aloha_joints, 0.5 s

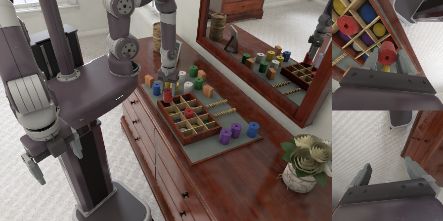R joints 16 -2 10 127 0 45 -16, 318 -263 361, 0 0 -100, 0 100 0, 94. L joints 73 0 68 108 5 4 33, 125 393 134, 1 0 -100, -94 -35 0, 50. Torso joints 947. Base. Camera 761 -384 877, -48 58 -65, 76 65 2
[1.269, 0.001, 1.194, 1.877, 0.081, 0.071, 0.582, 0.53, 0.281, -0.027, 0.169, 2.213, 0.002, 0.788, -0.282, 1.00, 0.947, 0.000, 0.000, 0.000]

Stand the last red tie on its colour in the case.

[1.277, 0.009, 1.280, 1.798, -0.045, 0.050, 0.692, 0.44, 0.280, -0.018, 0.154, 2.222, 0.000, 0.784, -0.279, 1.00, 0.947, 0.000, 0.000, 0.000]
